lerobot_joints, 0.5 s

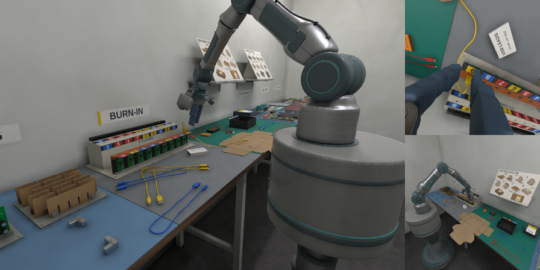R joints 18 43 96 14 28 -39, 644 -175 936, 24 4 -97, -16 99 0, 25. Torso joints 244. Base. Camera -16 713 1177, 54 -80 -27, -83 -56 0
{"j1.pos": 18.5, "j2.pos": 43.3, "j3.pos": 96.2, "j4.pos": 13.8, "j5.pos": 28.5, "j6.pos": -39.0, "grip.pos": 28, "t1.pos": 243.8, "forward.pos": 0.0, "left.pos": 0.0, "turn_left.pos": 0.0}

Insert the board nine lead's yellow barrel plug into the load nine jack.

{"j1.pos": 22.2, "j2.pos": 39.3, "j3.pos": 96.6, "j4.pos": -16.5, "j5.pos": 44.6, "j6.pos": -36.0, "grip.pos": 24, "t1.pos": 243.7, "forward.pos": 0.1, "left.pos": 0.2, "turn_left.pos": 0.0}
